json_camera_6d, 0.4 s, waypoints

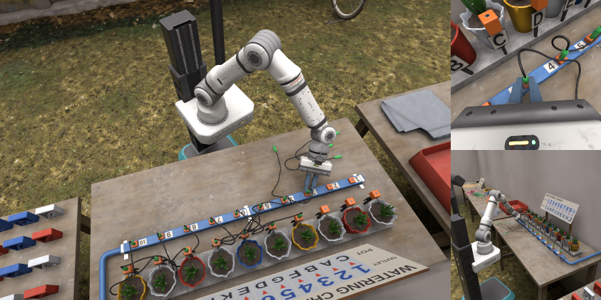R 327 153 950, -14 95 27, -97 -19 17, 11. Base. Camera 969, -5 -52 -85
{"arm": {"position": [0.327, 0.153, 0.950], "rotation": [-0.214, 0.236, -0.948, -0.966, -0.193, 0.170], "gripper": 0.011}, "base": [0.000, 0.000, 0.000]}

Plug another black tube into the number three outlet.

{"arm": {"position": [0.327, 0.153, 0.950], "rotation": [-0.214, 0.236, -0.948, -0.966, -0.192, 0.170], "gripper": 0.000}, "base": [0.000, 0.000, 0.000]}
